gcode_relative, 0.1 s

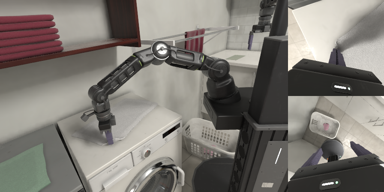R 433 -197 1144, 0 0 -100, 0 -100 0, 110. L -187 737 870, 4 1 -100, 96 28 4, 4. Camera -745 458 1377, 89 14 -43, 11 -99 -10

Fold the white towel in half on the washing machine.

T2 G91 G1 X4.6 Y-2.7 Z12.3 A0.2 B0.0 C-1.1 S0.0
